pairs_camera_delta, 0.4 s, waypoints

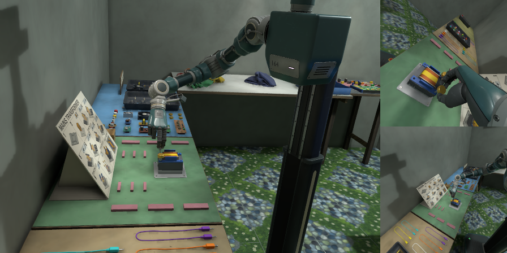R -121 69 1322, -10 94 34, 14 35 -93, 18, tips 15 31 125, 23 64 125, 6 64 125, -10 43 56, -22 42 51. Base. Camera 644, 7 -93 -35

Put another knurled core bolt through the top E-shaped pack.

position x=-1 y=+10 z=+4 grip=-15 thumb thumb_x=+0 thumb_y=+11 thumb_z=-3 index index_x=+0 index_y=-4 index_z=-1 middle middle_x=+0 middle_y=-5 middle_z=-1 ring ring_x=-1 ring_y=+0 ring_z=+0 little little_x=+1 little_y=-1 little_z=+0 | base forward=+0 left=+0 turn_left=+0.0
